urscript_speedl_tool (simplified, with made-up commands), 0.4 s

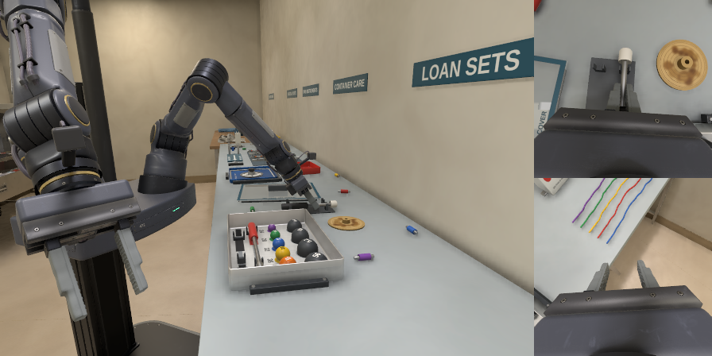R -174 194 293, 44 79 -44, -71 0 -70, 51. L 154 341 1005, 56 83 5, 9 0 -100, 9. Base. Camera 366, -1 24 97, 100 3 0

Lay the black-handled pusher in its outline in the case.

right: speedl(in_tool([0.000, 0.000, 0.001, 0.00, 0.00, 0.00]), a=5)
right: rq_move(137)
left: speedl(in_tool([0.032, 0.006, -0.056, 0.00, 0.00, 0.00]), a=5)
left: rq_move(255)
set_base([0.000, 0.000, 0.000])
